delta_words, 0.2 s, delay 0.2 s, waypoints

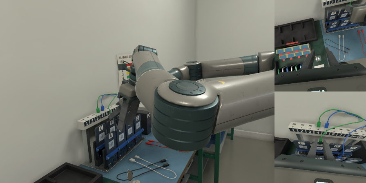R -145 340 1000, -66 62 43, 54 0 84, 23. L -58 272 701, -31 93 19, 54 1 84, 46. Base. Camera 566, -1 21 98, 100 5 0

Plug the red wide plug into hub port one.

R right 30 up 50 near 20 tipaway 0 L right 22 down 34 away 30 tipaway 5 cw 2 tipleft 7 B500500500
